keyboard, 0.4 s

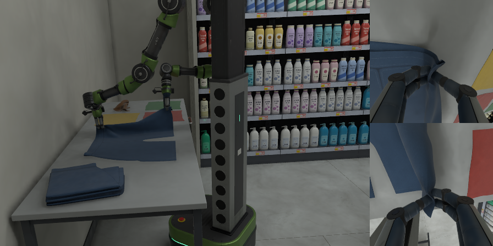R -132 511 1957, -4 99 14, -7 -14 99, 0, tips 0 -6 141, 12 8 144, -12 9 144. L -523 584 1877, 7 95 29, -8 -28 96, 0, tips 0 8 141, 12 -9 144, -12 -9 145. Base. Camera 1452, -1 30 95, 100 4 0

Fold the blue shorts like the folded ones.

R> d2 r36 s41 i3 j1 L> d1 r15 s16 i9 l1
